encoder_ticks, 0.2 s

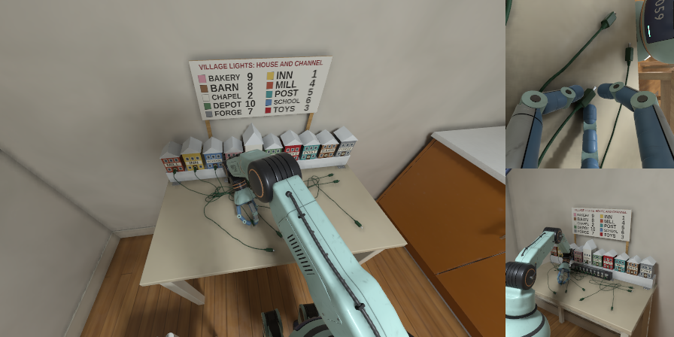R joints -19 59 65 -4 93 -126, 405 146 820, -67 -26 -70, -67 61 42, 22, tips 0 -17 145, 17 10 147, -17 10 147. Torso joints 253. Base. Camera 54 198 1503, 69 -10 -71, -14 -99 0
1832,2723,2790,2005,3104,619,22,0,-17,145,17,10,147,-17,10,147,253,0,0,2048

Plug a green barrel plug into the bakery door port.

1831,2726,2789,2007,3100,619,25,0,-22,147,17,10,147,-17,10,147,253,0,0,2048
